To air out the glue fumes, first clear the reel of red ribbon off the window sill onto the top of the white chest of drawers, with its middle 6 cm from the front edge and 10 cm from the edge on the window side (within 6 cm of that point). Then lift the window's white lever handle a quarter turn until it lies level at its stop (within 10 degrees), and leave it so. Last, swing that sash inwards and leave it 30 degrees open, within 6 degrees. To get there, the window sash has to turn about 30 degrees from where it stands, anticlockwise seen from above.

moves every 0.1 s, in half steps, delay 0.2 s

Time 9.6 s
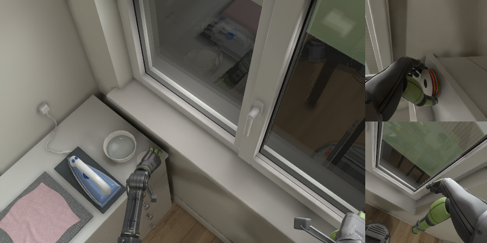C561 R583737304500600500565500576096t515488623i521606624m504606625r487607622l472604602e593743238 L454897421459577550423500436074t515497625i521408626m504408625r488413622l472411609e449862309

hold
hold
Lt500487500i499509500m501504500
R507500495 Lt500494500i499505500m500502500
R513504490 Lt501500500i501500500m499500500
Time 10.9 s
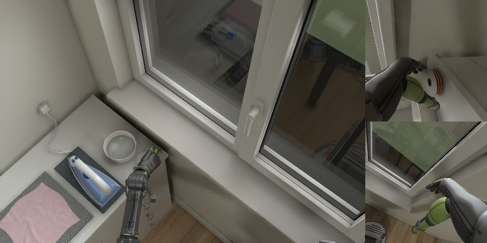C561 R596742293500600500565500576096t515488623i521606624m504606625r487607622l472604602e610741224 L453893419460576551422501437094t515508624i521400626m504398626r487399622l472399604e448861308

R552518456 L507420442506512501500
R550518454 L515414439509516503500i500497499
R548516460 L526418443509518503500
R543514465 L539420453509518503500
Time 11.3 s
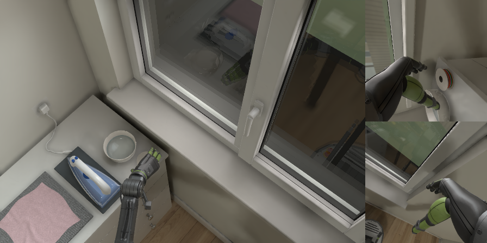C561 R606746284500600501565500576096t515488623i521606624m504606625r487607622l472604602e621744213 L454877409463573557417502444093t515508624i521402627m504398626r487398622l472400605e444860299

R536512472 L555420463509516503500t500489500i500506499m500511500r500511500l500510504
R528510482 L568422471508516501500l500511504
R519506489 L576424478508518501500t500490500i500507499m500511500r500511500l500512503
L578424480509518503500t500491500i500508499m500512500r500511500l500511500
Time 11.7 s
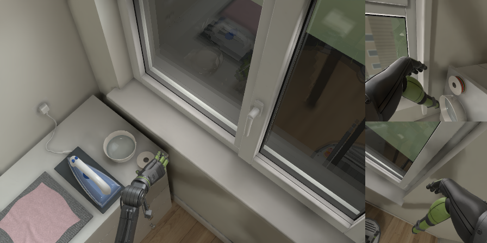C561 R614748277500600501565500576096t515488623i521606624m504606625r487607622l472604602e629747206 L462862400469569565411503454088t515505625i521403627m504401626r488401622l473403606e442858293

L578424480509518503500t500489500i500510500m500512500r500511500
L578424480507516503500t500490500i500510500m500512500r500511500
L578424480509516503500t500491500i500511500m500511500r500512500l499501499
L578424478508518501500t500491500i500511500m500506500r500505500l499504500
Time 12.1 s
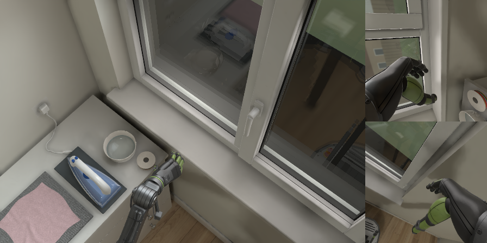C561 R616749276500600500565500576096t515488623i521606624m504606625r487607622l472604602e630748204 L480844395478563574405504468056t515489625i521417626m504419626r488418622l473422609e441855298

L578424478508518501500t500492500i500506500m500504500r500505500l500505500
L578422480509518503500t500496500i500504500l500503500
L578424480509518503500t500498499i500503499m500502499
L578424478509518503500i500501500m500501500e505444556
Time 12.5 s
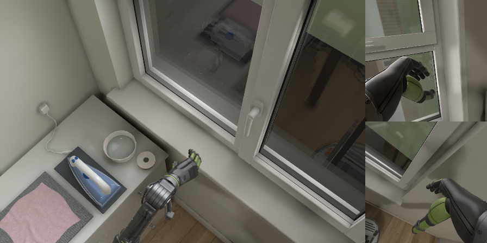C561 R616749276500600500565500576096t515488623i521606624m504606625r487607622l472604602e630748204 L497828391487559580402505480036t515479625i521428626m504428626r488427622l472426609e441849308

L578426480510516502500
L578424480510516502500
L578422478509518503500
L578422478509518503500
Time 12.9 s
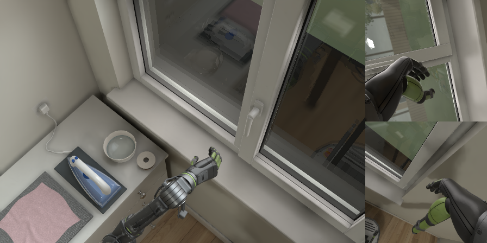C561 R616749276500600500565500576096t515488623i521606624m504606625r487607622l472604602e630748204 L512814387495554584400504492033t515477624i521429626m504429626r488428622l472426609e443837321

L576426482508518501500
L573428489510518500500
L566436496510516502500
L557446503509514503500
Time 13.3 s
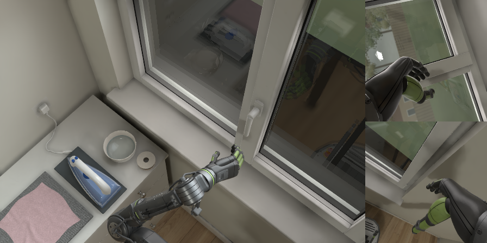C561 R616749276500600500565500576096t515488623i521606624m504606625r487607622l472604602e630748204 L531795383507548588400502507034t515478624i521429626m504429626r488428622l472426609e448822334

L542460512506512501500
L529472516504510499500
L516486514504506499500
L507494505
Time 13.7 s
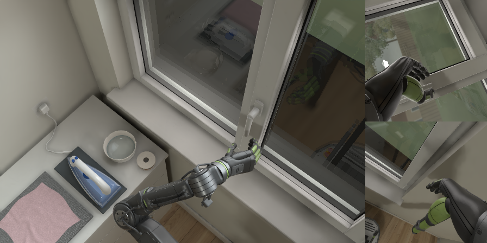C561 R616749276500600500565500576096t515488623i521606624m504606625r487607622l472604602e630748204 L542785384515543589401500516034t515478624i521429626m504429626r488428622l472426609e455810340

hold
L501496496500500500500
hold
L502498498
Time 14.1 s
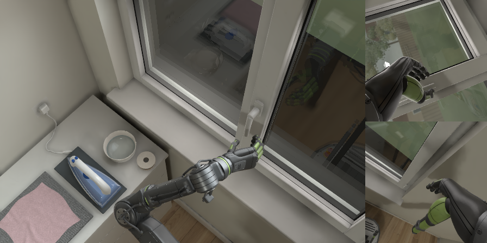C561 R616749276500600500565500576096t515488623i521606624m504606625r487607622l472604602e630748204 L543784386516542589402500518034t515478624i521429626m504429626r488428622l472426609e456809341

hold
R503498495 L500500500
hold
hold
hold
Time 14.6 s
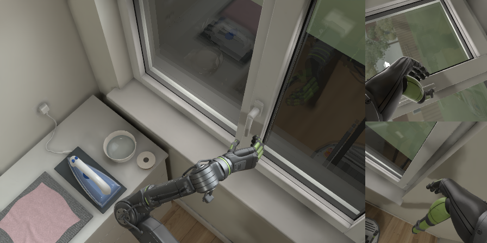C561 R616749276500600500565500576096t515488623i521606624m504606625r487607622l472604602e630748204 L543784386516542589402500518034t515478624i521429626m504429626r488428622l472426609e456809341

R501498496 L503498504
L504498514
L506496525
L507494533
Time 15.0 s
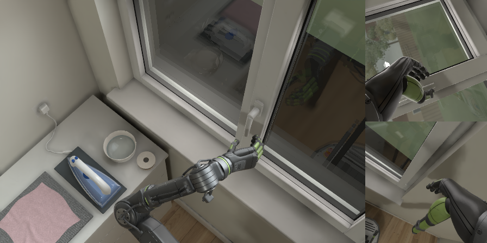C561 R616749276500600500565500576096t515488623i521606624m504606625r487607622l472604602e630748204 L543784386516542589402500518034t515478624i521429626m504429626r488428622l472426609e456809341

L508494539
L508496537t500496501i500506500m500506500r500506500l500505500
L506496527
L505496517t500496500i500506499m500506499r500506500l500505500
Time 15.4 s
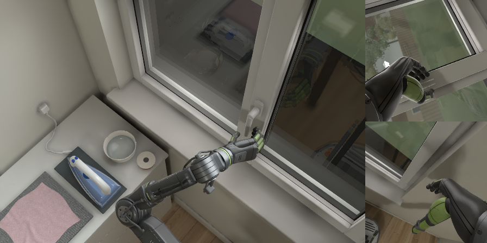C561 R616749276500600500565500576096t515488623i521606624m504606625r487607622l472604602e630748204 L544784393516542589402500518034t515478624i521429626m504429626r488428622l472426609e457807342

L503496508t499494500i500506500m500506500r500506500l500505500
Li500505500m500505500r500506500l500505500
Lt500495500i500505500m500505500r500506499l500505500
Lt500495500i500506500m500506500r500506499l500505500
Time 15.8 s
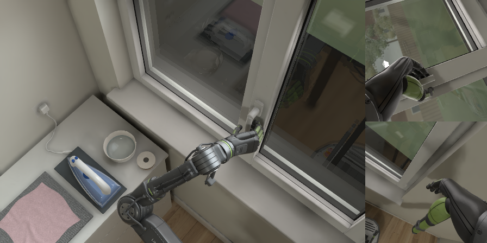C561 R616749276500600500565500576096t515488623i521606624m504606625r487607622l472604602e630748204 L545783399516542589402500518021t515472625i521436625m504437625r488436622l472433609e458806343

Lt500494500i500506500m500505500r500506500l500505500
Lt500495500i500501500m500506500l501505500
Lt500494500m500506500r500505500l501505500
Lt500494500l500505500
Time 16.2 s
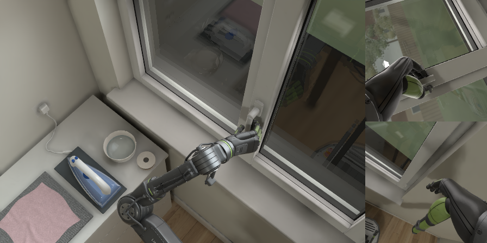C561 R616749276500600500565500576096t515488623i521606624m504606625r487607622l472604602e630748204 L545783399516542589402500518008t515466625i521442626m504444626r488444621l472439609e458806343

Lt500494499l500505500
Lt501486495i499510497m500503498r500504500l500506500
Lt503477489i499517494m501506496r500503500
Lt504470484i499521491m501508495l501503499
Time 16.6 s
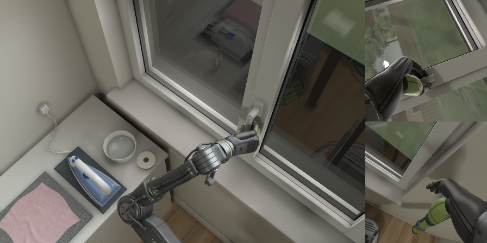C561 R616749276500600500565500576096t515488623i521606624m504606625r487607622l472604602e630748204 L545783399516542589402500518001t515461625i521441626m504449626r488448622l472445609e458806343

Lt504468482i499520491l502503499
Lt504467480i498521490m500507496l502503499
Lt504467480i497521490m500507496
L510496484497502496500i499522489
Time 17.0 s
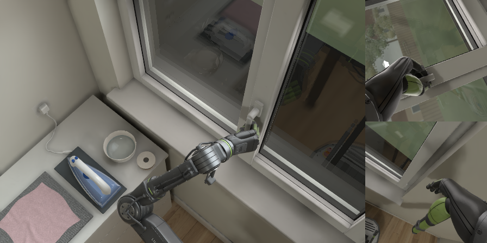C561 R616749276500600500565500576096t515488623i521606624m504606625r487607622l472604602e630748204 L545783400516542589402500518000t516455623i523445625m505453623r488451622l472449609e458806343

L519494477495502493500r500501500l502503499
L529492467488502486500
L540488457482502476500t506465478i498520490l501502499
L549484448477502471500e507504507
